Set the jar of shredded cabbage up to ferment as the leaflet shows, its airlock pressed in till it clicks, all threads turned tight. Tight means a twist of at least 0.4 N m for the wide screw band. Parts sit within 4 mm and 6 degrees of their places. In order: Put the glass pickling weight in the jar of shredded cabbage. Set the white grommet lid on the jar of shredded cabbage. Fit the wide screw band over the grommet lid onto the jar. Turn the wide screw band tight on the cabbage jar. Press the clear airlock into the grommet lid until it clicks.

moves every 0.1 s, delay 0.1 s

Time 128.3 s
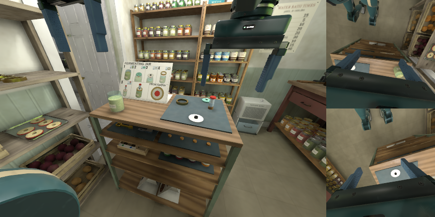C527 R540520317501600499408501539110e571479250 L456499318500600500408500539110e407480273 E523528

hold
B501500503
B505500511
B509499522
B514499534
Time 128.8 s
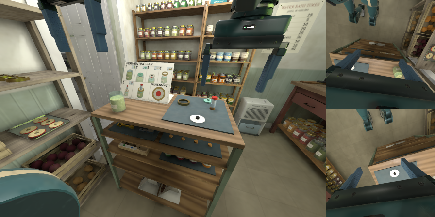C527 R540520317501600500408501539110e571479249 L456499318500600500408500539110e407480273 E523528

B518499544
B523500554
B526500562
B528500569
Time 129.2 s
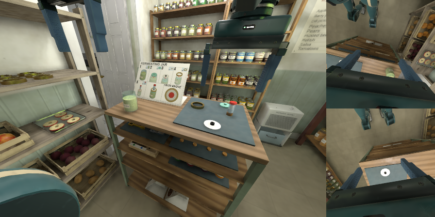C527 R540520317501600500408501539110e571479247 L456499318500600500408500539110e408480274 E523528

B530500574
B532500577
B533500579
B533500580
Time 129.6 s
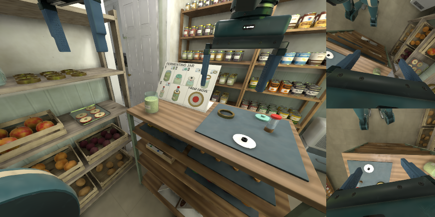C527 R540520317501600499408501539110e571479246 L456499318500600500408500539110e408480274 E523528

B533500579
B532500576
B530500572
B527500566
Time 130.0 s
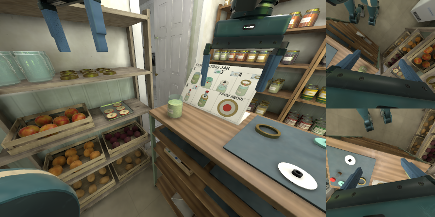C527 R540520317501600499408501539110e571479247 L456499318500600500408500539110e408480274 E523528

B524500559
B520500550
B516500540
B512499530
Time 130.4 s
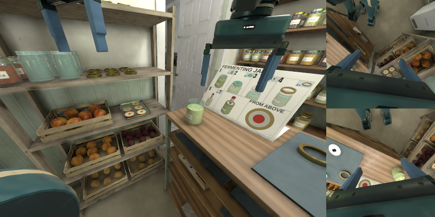C527 R540520317501600499408501539110e571479248 L456499318500600500408500539110e407480273 E523528

B508499519
hold
hold
hold
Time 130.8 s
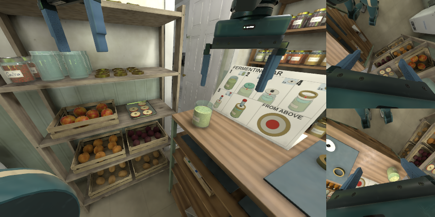C527 R540520317501600499408501539110e571479250 L456499318500600500408500539110e407480273 E523528

hold
hold
E498500
E482500
E453501
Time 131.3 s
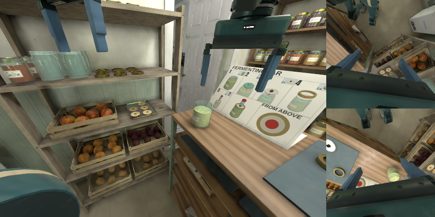C527 R540520317501600499408501539110e571479250 L456499318500600500408500539110e407480273 E523528

E419502
E390503
E374503
E374503
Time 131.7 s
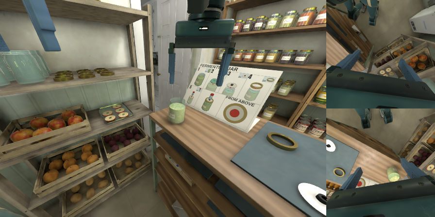C527 R514520325501600500401501512110e563478269 L433499302500600500401500512110e399480246 E507528

E391503
E423502
hold
hold
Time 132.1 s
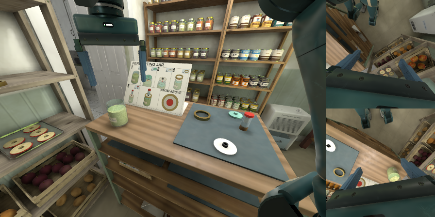C528 R468519321501600500406501465110e537478294 L407499264500600500406500465110e402479198 E479529

hold
hold
hold
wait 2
R506502503500501500460 L497504504505498494500e484511497
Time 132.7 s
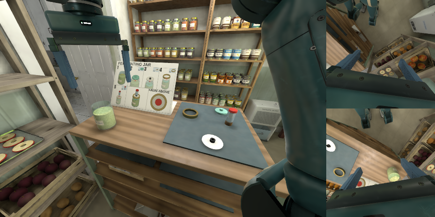C528 R462519319501600500409501459110e532478296 L405499258500600500409500459110e404479192 E476529

R512504507500503500460 L494508507511496489500e473521493
R516506510500504500460 L491510509513496486500
R521507512500505500460 L492509509513496486500
R527508515500506500460 L493508509512495486500
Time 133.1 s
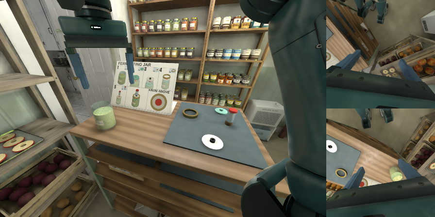C528 R466521321501600500408501462091e537478298 L403502260513598512412517456110e396486189 E476529

R530509517500507500464e528506513 L493507510512495486500
R531510518500507500500 L493506510512495486500
R531511519500507500500 L493505510512495486500
R531510518500507500500e528510512 L493504510512494486500
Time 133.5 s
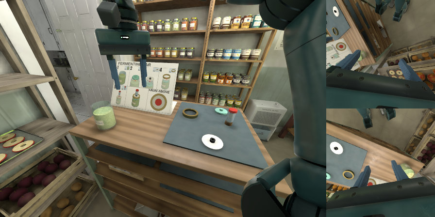C528 R478525328501600500404501471055e548480302 L400505264531590531421543456110e388496185 E476529

R531510518500507500500e528512513 L493503511511494486500
R532511519500507500500e526510508 L493503512511494485500
R532511519500507499500e525509505 L493502512511495485500
R531510518500507500500e525514509 L492502512510494485500
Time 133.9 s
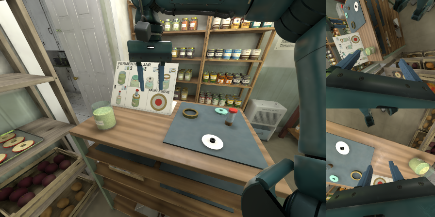C528 R492529336500600500402500481046e560484306 L397506269546575548437565458110e382508181 E476529

R531510518500507500500e525516509 L492502512510494485500
R532511519500507500500 L492502512510494485500
R531510518500507500500 L491501512509494485500
R531510518500507500500 L491501513508494484500
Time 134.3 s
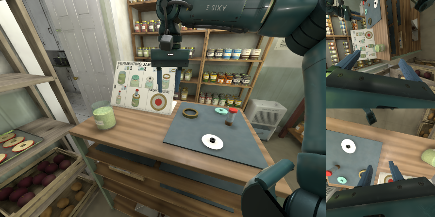C528 R507534345500600500400500493046e574491310 L393507275557552564460585466110e376523180 E476529

R531510518500507500500 L491501514508494484500
R531510518500507500500 L490502514508493483500
R531511518500507499500e519517504 L490502514507493483500
R531511519500508499500e517516503 L490503514506494483500
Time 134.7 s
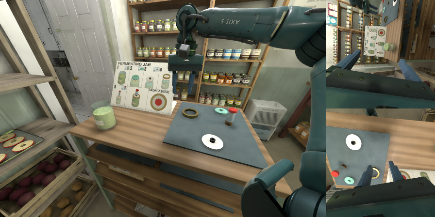C528 R518538352500600500400500502046e580496310 L389507280560533573482595473110e373533181 E476529

R531511519500508500500e516513500 L490504515506494483500
R531510518500507500500e515511499 L490505515505494483500
R531509518500507500500e514511499 L490506516504494483500e499527506
R532510519500507500500e513513500 L490507517504494482500e500525506
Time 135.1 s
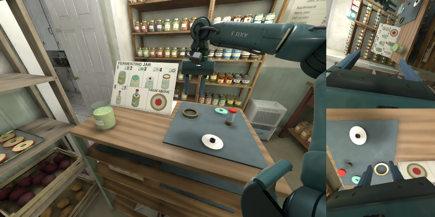C528 R532543360500600500401500513046e588502311 L385509286559511580509598481110e372545183 E476529

R532511519500507500500e513518502 L490508518503494482500e500522505
R531511519500507500500 L491510519502494482500e501516503
R531510519500507500500 L492510519502495482500e501515504
R531510518500507500500 L494513520500495482500
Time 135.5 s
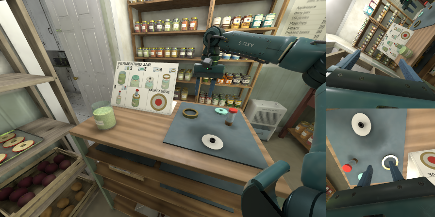C528 R545547368500600500403500524046e593508311 L381512294552492585536592487110e372554185 E476529

R531511518501507500500 L496515521499495482500
R531511519501507500500 L498517523498496482500
R531511519500507500500 L499519523497496481500
R531512518500507499500e502513505 L501521524496496482500
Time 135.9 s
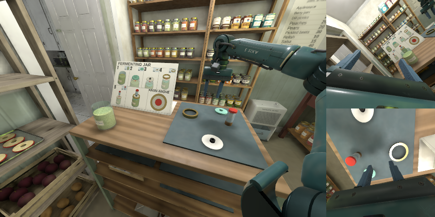C528 R559552376500600500406500534046e596512311 L379518303542481589560579489110e372560187 E476529

R531513518500507499500 L504523525495497482500
R530514518500507500500 L508525526494498482500
R527513517501507500500 L512527526492498483500
R524514514501506500500 L516529526491499484500
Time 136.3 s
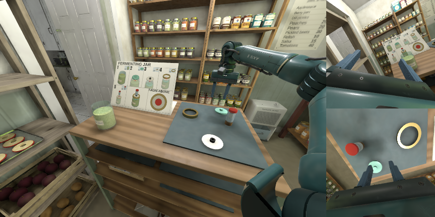C528 R572557383500600499410500543046e596517313 L381528313532477592580559487110e372564192 E476529

R521514512500505500500 L520530526490500484500
R515514510500505500500 L523532526488500485500
R510513507500504500500 L527533524488500486500
R506511504 L532534521487501487500
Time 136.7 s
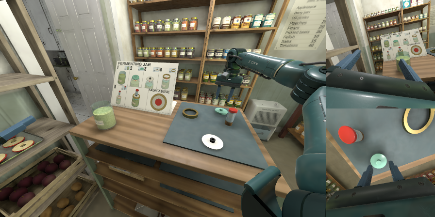C528 R581563388500600500414500550046e595520315 L389541325527484595591536480110e371563199 E476529

R503508502500502500500 L535535519486503489500
R501505500 L538535516485503491500
L541537513484504491500e496476527
Re502503500 L541536513484504493500e497480531
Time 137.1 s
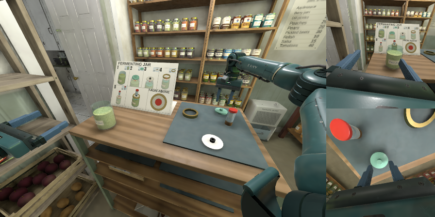C528 R583567389500600499415500553046e595521316 L403555333528498596595515473110e368555208 E476529

L539535515484504494500e501483536
L530526520489502497500
L520516526
R500500500 L513509524
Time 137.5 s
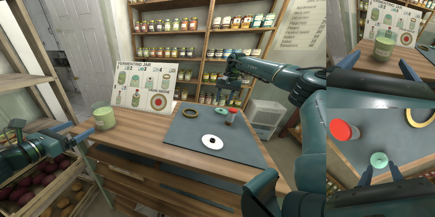C528 R583567389500600500415500553046e596522316 L420569341532516593594500467110e369550226 E476529

L508505518
L504502510
hold
hold
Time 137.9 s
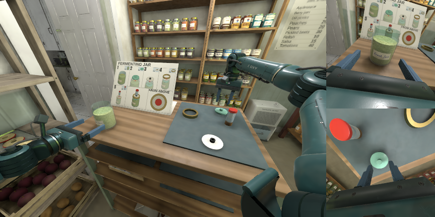C528 R583567389500600500415500553046e596522316 L423571348532516593594500467110e370551231 E476529

hold
R502506501501500500490 L505500507
R503512501 L510501514
R505518502 L513501521
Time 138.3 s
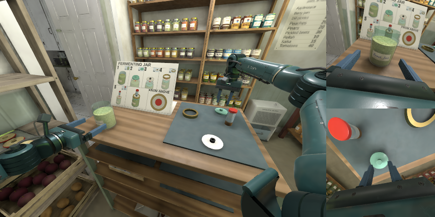C528 R583568390500600500415500553037e596522316 L424571350532516593594500467110e371551233 E476529

R505519502 L512501525
R504518501500500499500 L510500526
R502516500 L509500523
R501512500 L507500518
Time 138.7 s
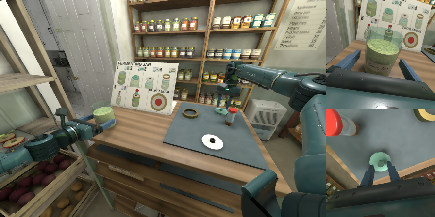C528 R585576390501600500415500553036e597525315 L429572360532516593594500467110e375551243 E476529

R500509500e502508501 L505500512
L502499506
hold
L500500500
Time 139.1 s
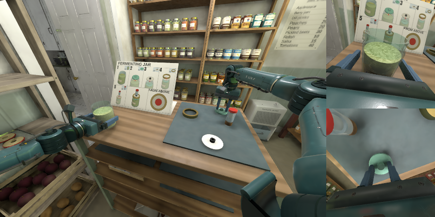C528 R585579390501600500415500553036e598528315 L430571365532516593594500467110e377551248 E476529

R500500500500500500464 L500501500500500500460
L500500500500500500460
L500500500500500500460
L500500500500500500460
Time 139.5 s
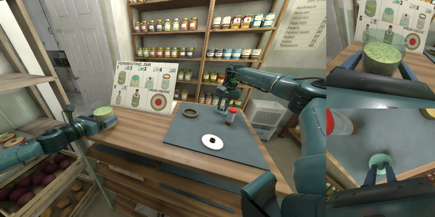C528 R585579390501600500415500553021e598528315 L430571365532516593594500467094e378551248 E476529

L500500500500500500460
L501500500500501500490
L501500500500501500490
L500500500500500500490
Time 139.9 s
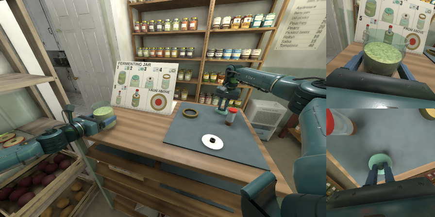C528 R585579390501600500415500553019e598528315 L430571365533516593594500467087e378551248 E476529

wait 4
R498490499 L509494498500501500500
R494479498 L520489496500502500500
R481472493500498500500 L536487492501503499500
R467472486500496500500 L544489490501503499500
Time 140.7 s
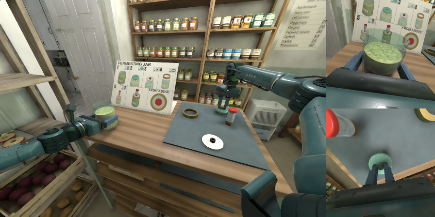C528 R583574389501600500415500553019e598525315 L436569364534516592594500465088e378549250 E476529

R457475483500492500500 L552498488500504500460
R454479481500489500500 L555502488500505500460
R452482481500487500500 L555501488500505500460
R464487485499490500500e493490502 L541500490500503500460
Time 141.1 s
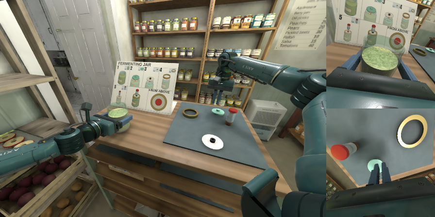C528 R567565383501600501410500544004e597523315 L454568360538516591592500461090e382549256 E476529

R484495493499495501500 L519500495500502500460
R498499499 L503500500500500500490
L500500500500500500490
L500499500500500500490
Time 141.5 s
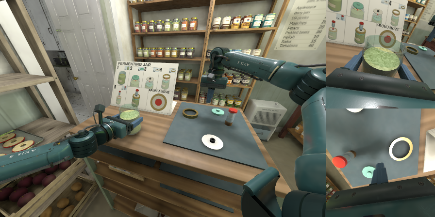C528 R558561379500600500406500535000e596520315 L464568357541516590591500459087e385550260 E476529

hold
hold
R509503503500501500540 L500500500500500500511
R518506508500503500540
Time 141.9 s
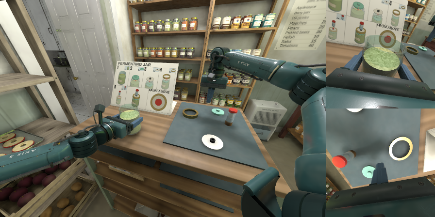C528 R558561380500600500406500535000e596520315 L464568357541516590591500459087e385550260 E476529

R527509512500505500540
R532510515500505500538
R532510514500505500500 L500505498
R527509512500504500500 L500508497
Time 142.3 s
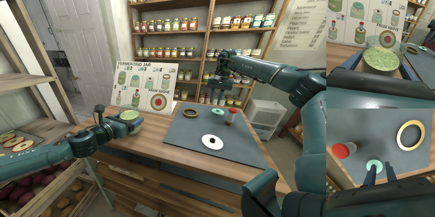C528 R570565385500600500409500541031e597523315 L464568357541516590591500459098e385550260 E476529

R520507509500503500500 L499509496
R514504506500502500500 L499506497
R507502503
L500501500
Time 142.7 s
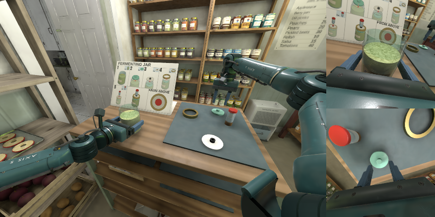C528 R578568388499600500411500545046e596524316 L464571356541516590591500459098e385553259 E476529

hold
hold
R501508500501501499490
R503517500
R504522500
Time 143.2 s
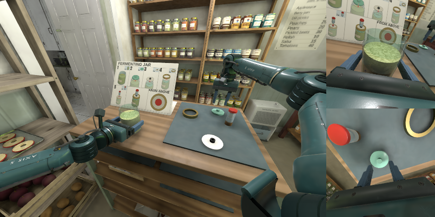C528 R578570388500600501411500546042e597526316 L464572356541516590591500459098e385553259 E476529

R502521500
R501518500
R500513500
R500507500
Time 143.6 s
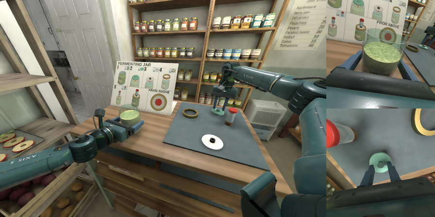C528 R579578388501600501411500546036e599528315 L464572356541516590591500459098e385553259 E476529

hold
hold
R500499500500500500464 L500500500500500500460
L500500500500500500460
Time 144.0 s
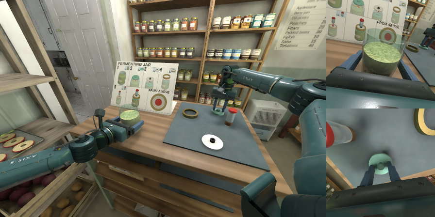C528 R579579388500600500411500546036e599529315 L464571356541516590591500459098e385553259 E476529

L500500500500500500460
L501500499500500500460
L501500499500500500490
L501500499500500500490
L501500499500501500490
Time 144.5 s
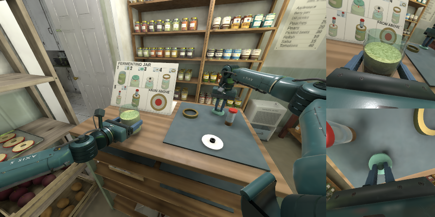C528 R579579388500600500411500546019e599529315 L464571356540516590591500459087e385553259 E476529

hold
hold
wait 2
R498490499
R494479497e497489500 L500500500
